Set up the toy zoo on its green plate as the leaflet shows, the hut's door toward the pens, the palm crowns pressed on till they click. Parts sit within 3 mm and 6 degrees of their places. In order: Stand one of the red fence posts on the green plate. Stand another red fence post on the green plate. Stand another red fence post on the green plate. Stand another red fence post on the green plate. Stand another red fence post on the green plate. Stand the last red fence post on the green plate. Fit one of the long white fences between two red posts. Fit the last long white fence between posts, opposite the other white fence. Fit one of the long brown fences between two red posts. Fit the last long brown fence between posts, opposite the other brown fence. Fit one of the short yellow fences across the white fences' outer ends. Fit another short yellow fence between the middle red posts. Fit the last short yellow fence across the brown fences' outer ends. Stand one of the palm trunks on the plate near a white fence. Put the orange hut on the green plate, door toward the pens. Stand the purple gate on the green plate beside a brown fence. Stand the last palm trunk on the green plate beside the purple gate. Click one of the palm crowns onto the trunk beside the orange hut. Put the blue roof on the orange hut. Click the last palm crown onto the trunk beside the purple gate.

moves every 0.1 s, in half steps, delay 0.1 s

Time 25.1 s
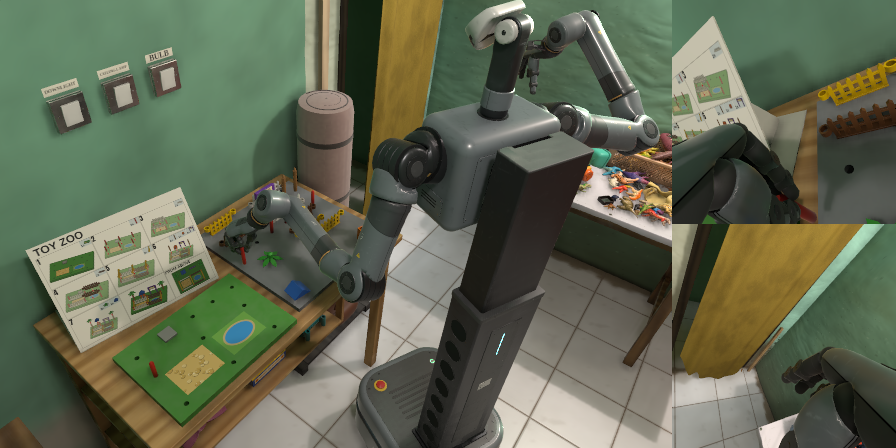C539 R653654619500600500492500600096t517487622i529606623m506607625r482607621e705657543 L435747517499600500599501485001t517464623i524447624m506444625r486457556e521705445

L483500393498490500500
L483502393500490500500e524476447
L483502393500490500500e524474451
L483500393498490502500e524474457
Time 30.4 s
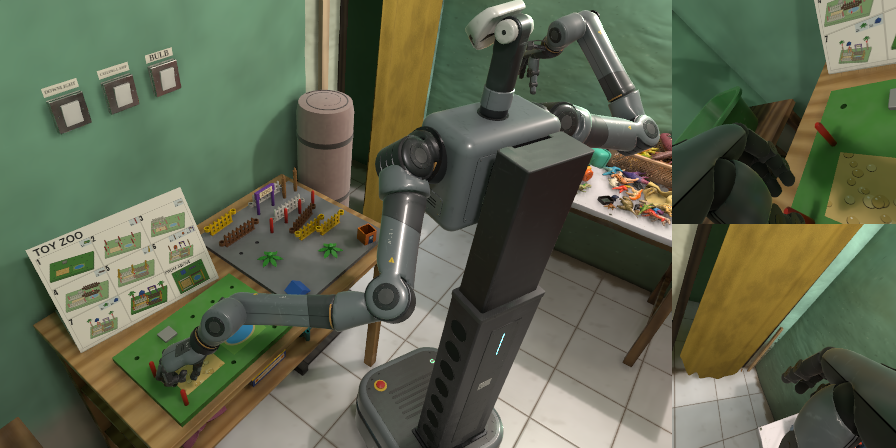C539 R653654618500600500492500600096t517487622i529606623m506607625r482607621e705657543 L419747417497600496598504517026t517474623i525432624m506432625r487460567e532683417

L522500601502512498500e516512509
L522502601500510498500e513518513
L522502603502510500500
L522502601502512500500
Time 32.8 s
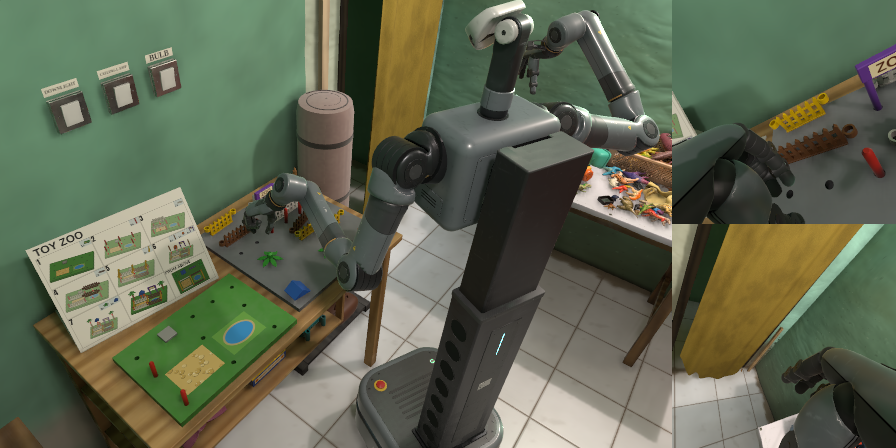C539 R653654619500600500492500600096t517487622i529606623m506607625r482607621e705657543 L449746551499600500595501469026t517474623i525432624m506432625r487460567e517710465

L520500591500510500500
L516502581500508498500
L512506555502506498500
L507512526
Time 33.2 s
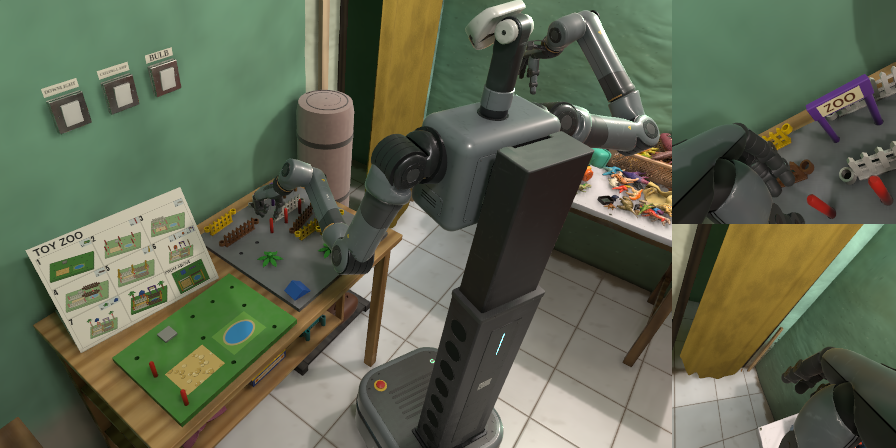C539 R653654619500600500492500600096t517487622i529606623m506607625r482607621e705657543 L453747568500600500593500463026t517474623i525432624m506432625r487460567e514710478

L502510508
hold
hold
hold
L500508500t500498500i500502500m500503499
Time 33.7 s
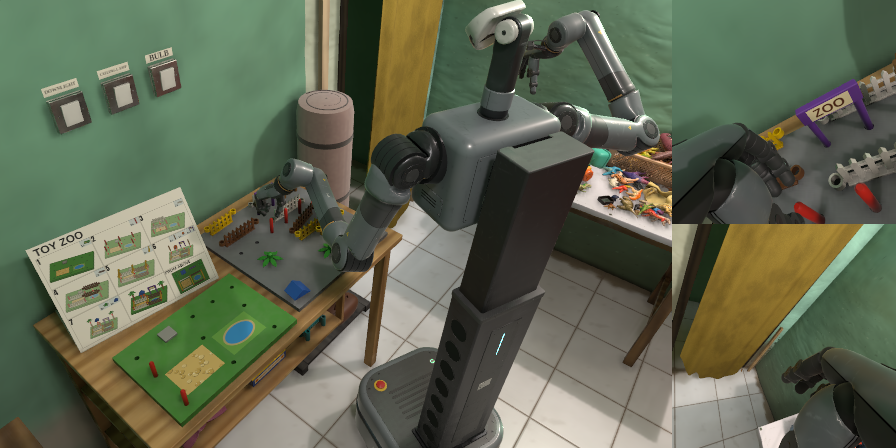C539 R653654619500600500492500600096t517487622i529606623m506607625r482607621e705657543 L453748569500600501593500463026t517474623i525432624m506432625r487460567e515710478

L500516502i500501500m500502499
L500526502500500502500t501494499i500502500m500503499r500500498
L500532502t500501500i500499500m500499500r500499500e496500496
L500530500t500496500i500502500m500502500e496498496
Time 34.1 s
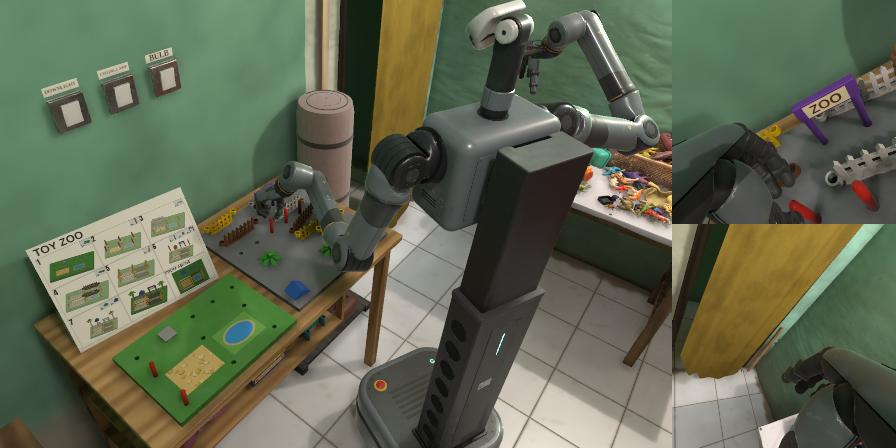C539 R653654619500600500492500600096t517487622i529606623m506607625r482607621e705657543 L453753569499600501593501463020t517471623i525433624m506434624r487460566e515710478

L498520498t500501501m500500501r500500501
L500510498t500498500i500501500m500501500
Lt500502500
hold
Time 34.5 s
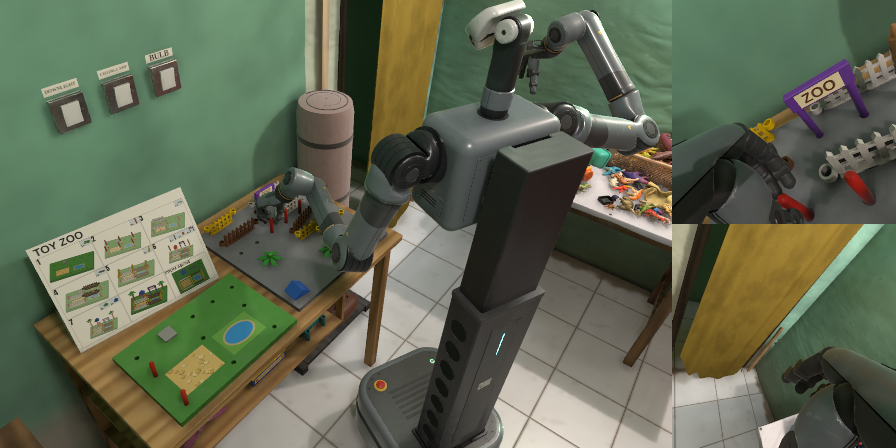C539 R653654619500600500492500600096t517487622i529606623m506607625r482607621e705657543 L453756569499600501593501463019t517470623i525434624m506435624r487460567e515710478

Lm500499500
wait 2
Lt500496500i500504500m500504500
hold
Lt500496500i500504500m500504500
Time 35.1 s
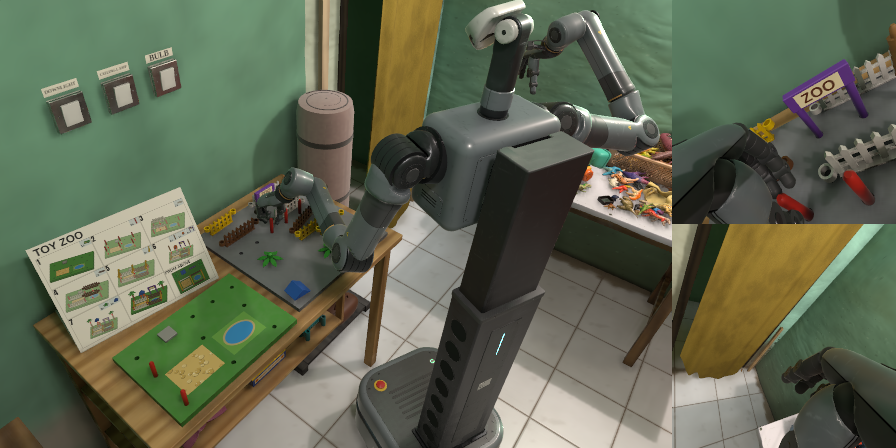C539 R653654619500600500492500600096t517487622i529606623m506607625r482607621e705657543 L453756569499600501593501463018t517470623i525436624m506436624r487460566e515710478

Lt500496500i500504500m500504500
Li500504500m500504500
Lt500497500i500504500m500504500
Lt500496500i500504500m500504500
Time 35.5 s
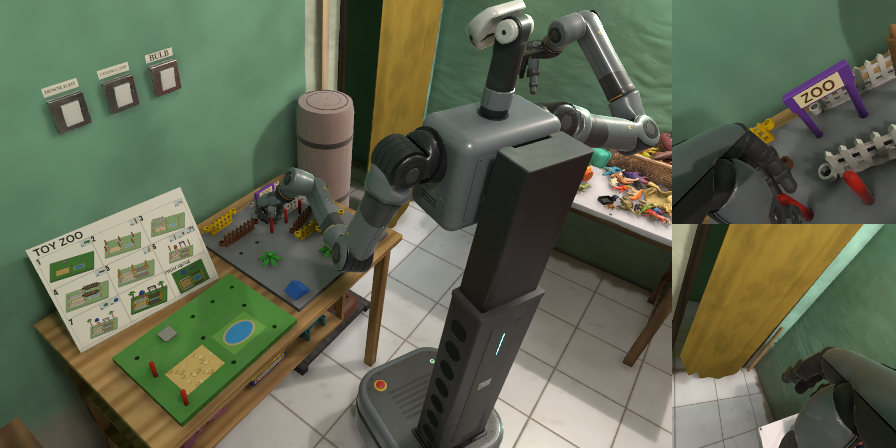C539 R653654619500600500492500600096t517487622i529606623m506607625r482607621e705657543 L453756569499600501593501463008t517466623i525441624m506442624r487460566e515710478

Li500504500m500504500
Lt500501500i500505500m500499500
Li500505500m500499500
Lt500494498i500501499m500503499
